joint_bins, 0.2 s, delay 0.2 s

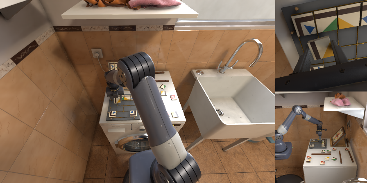R joints -27 51 73 -1 56 25, 531 237 60, 0 -1 -100, 4 -100 1, 44. Torso joints 538. Base. Camera 20 146 711, 66 -7 -75, -11 -99 0

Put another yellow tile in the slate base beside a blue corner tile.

127 130 126 128 127 131 91 128 128 128 128
